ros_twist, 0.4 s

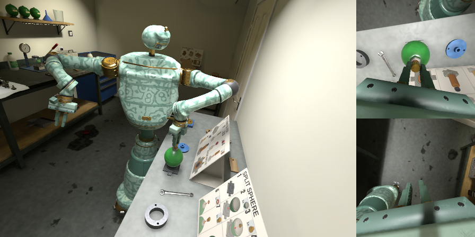R 335 -424 222, 29 -18 -94, 12 -97 22, 19. L 376 181 186, 0 0 -100, -80 60 1, 23. Base. Camera 1117 62 733, -88 13 -47, 7 99 14

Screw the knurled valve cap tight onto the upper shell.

right_twist: {linear: {x: 0.000, y: 0.000, z: 0.000}, angular: {x: 0.00, y: 0.00, z: 0.00}}
right_gripper: {position: 0.019}
left_twist: {linear: {x: -0.001, y: 0.000, z: 0.000}, angular: {x: -0.01, y: 0.00, z: -1.99}}
left_gripper: {position: 0.000}
cmd_vel: {linear: {x: 0.000, y: 0.000}, angular: {z: 0.000}}
